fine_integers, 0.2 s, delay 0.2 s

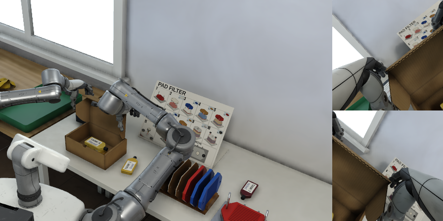R 701 -49 200, 25 -5 -97, 95 -19 25, 84, tips 10 -1 133, 25 100 135, 6 99 135, -11 99 131. L 770 201 200, 24 -9 -97, -91 33 -26, 85, tips 10 2 133, 25 -99 136, 6 -98 136, -12 -99 132. Base. Camera -643 -567 1152, 82 21 -53, 29 -95 8
70051,-4920,19968,22664,18627,2347,8400,1023,-102,13300,2488,9969,13531,647,9866,13515,-1109,9887,13135,76980,20101,19954,-17145,24366,-3212,8451,1003,197,13346,2466,-9919,13562,632,-9831,13554,-1179,-9887,13177,0,0,0

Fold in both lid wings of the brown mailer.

70001,-4781,19601,23179,18669,1914,8373,1004,-28,13377,2487,9924,13553,642,9900,13515,-1105,9916,13133,76863,19914,19656,-17535,24485,-2471,8287,1005,-79,13378,2461,-9940,13532,629,-9871,13555,-1175,-9917,13175,-4,-13,-1
